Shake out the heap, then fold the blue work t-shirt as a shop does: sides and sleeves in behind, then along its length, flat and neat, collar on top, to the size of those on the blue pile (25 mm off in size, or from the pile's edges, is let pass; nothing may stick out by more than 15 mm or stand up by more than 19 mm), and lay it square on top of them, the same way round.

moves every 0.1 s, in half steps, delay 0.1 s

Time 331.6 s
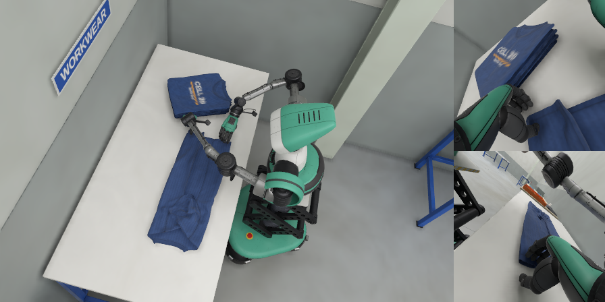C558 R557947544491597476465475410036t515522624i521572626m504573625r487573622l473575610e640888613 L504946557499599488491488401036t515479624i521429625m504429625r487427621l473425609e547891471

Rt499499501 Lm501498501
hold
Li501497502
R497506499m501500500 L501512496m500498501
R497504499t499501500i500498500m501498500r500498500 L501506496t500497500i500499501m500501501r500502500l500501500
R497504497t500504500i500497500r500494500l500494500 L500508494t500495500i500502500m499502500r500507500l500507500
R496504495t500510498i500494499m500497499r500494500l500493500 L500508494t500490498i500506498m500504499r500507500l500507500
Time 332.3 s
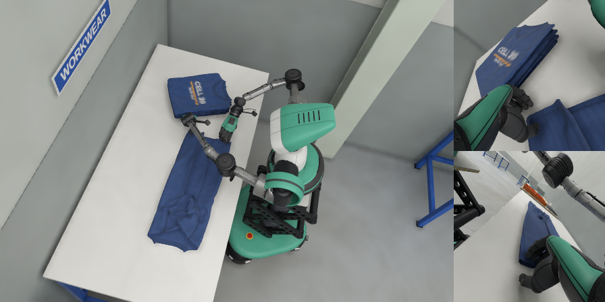C558 R556947544491597477465475410035t515522625i521572625m504572625r487572622l473575610e640888613 L504945557499599488491488401036t515478624i521428626m505427626r487427621l473425609e546891471

R496504493t501519495i499490497m500495498r500495500l500493500 L500508492t501482495i500511497m500506498r500506500l500506500
R496502493t502521493i499489497m500494498r500496500l500496500 L499508490t502480494i500512497m500506498l500503500
R496500495t502520493i500489497m500493499l500497500 L498504492t502480493i499510497m500506498r500502500l500502500
R499500496t499488504i501506502m500502502 L500502494t502482493i499510497m500506498r500502500l500503500
R499502496t498483506i501507503m500502502r500499500 L501502496i500508498m500506499r500503500l500503500
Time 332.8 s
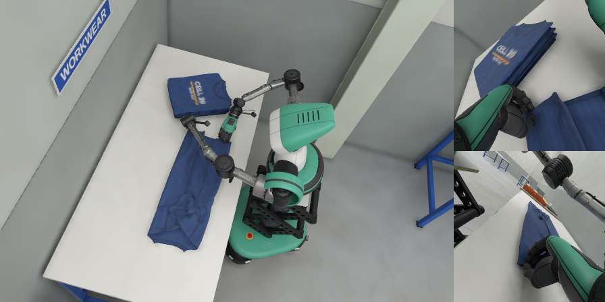C558 R556947542491597476465474410001t517545618i520559622m504564623r487564622l473567610e639889613 L503946555499599487491487401005t516458619i521441623m504435623r487435621l472433609e545892469

R498502494t499492504i500503502m500501501r500497500l500497500 L501502496t501489496i500508498r500503500l500503500
R498502494t499497502i500501501r500498500 L498502494t502489496i500510498m500504500r500504500l500503500
R498502494t500503501i500496500m500495500r500496500l500496500 L500502494t502488495i499511497m500505499r500504500l500504500
R498502494t500502501i500496500r500495500l500494500 L500502494t502487494i499512496m500505499r500504500
R498504494t500504500i500495500m500496500r500495500l500494500 L500504494t502486494i499513496m500506499r500503500l500504500
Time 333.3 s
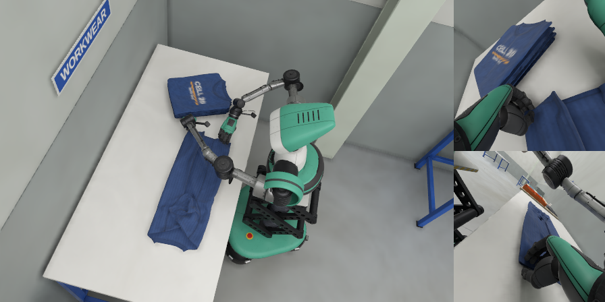C558 R555947541491597476465474410015t515533624i521564625m504564625r487561622l472563610e638890613 L503946554499599487491486401000t516454619i521441624m504441623r487440622l472438609e544892467

R498504494t500504500i500496500m500495500r500495500l500494499 L498504492t502485494r500502500
R498504494t500504500i500496500r500495500l500494499 L498504492t502485493i500514495r500502500
R496504495i500495500m500495500r500495500l500494500 Lt502484493i500515495m500506498r500503500l501502500
Rt500503500i500495500m500495500r500494500 Lt502483492i500516494
Rt500503500i500495500m500495500r500494500l501496500 Ll500502500
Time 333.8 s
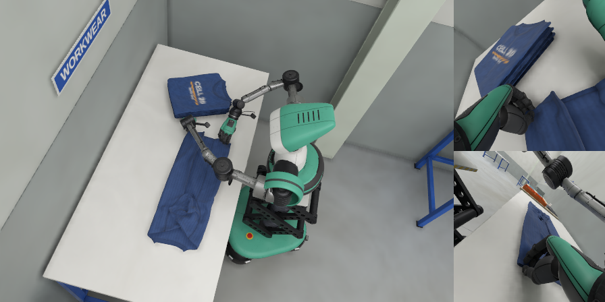C558 R555948540491597476465474410002t515540624i521556625m504557625r487553622l472553609e637891613 L503946553499599487491487401000t516453620i521441625m504443624r487444622l472442609e544892465

R500502500t499503500i500495500m500495500 Li499516494m501507498r500501500l500502500
Rt499504500i500494499m500495500 Lt502483492m501507497r500501500
Rt500505500i500493498m500494499l500499500 Li498516494
Rm500494500 Lt502482491i498517494m500507497r500501500l500501500
Rt501506498i499497499m500498499 Lr500501500
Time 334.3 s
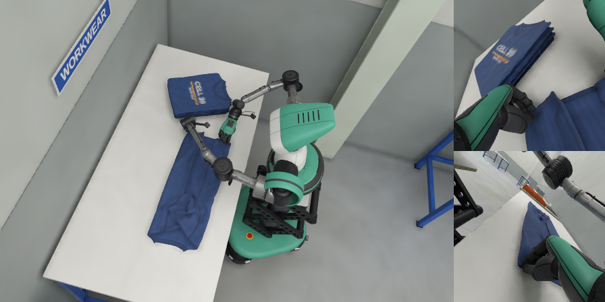C558 R555948540491597476465474410000t515542625i522550626m504551626r487547622l473549609e637891613 L503946553499599487491487401000t516453620i522442625m504443624r487447622l472445610e543892465

Rt502518493i498490496m500495497 Li498517493
Rt504529486i497484493m501492495 Lt502481491i498517493m501508497r500501500l500501500
Rt505531484i498481491m501491495 Lr500501500
hold
Ri495484492 Lr500501500l500501500
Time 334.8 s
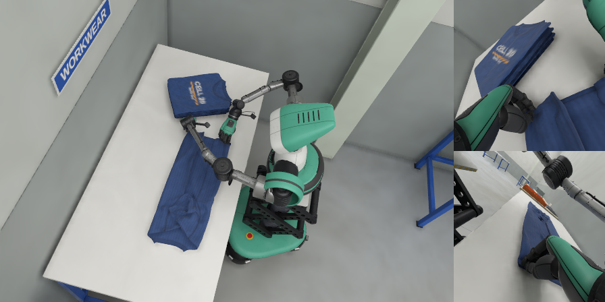C558 R555948540490597476465474410000t514549623i524549625m505549625r487547622l473549609e637891613 L503946553499599487491487401000t516453621i522442626m504444625r487448622l472446610e543892465

Rt505525487i497483492 Lt503481490i498518492
hold
hold
hold
R500492500502500499500
R500482500506500498500
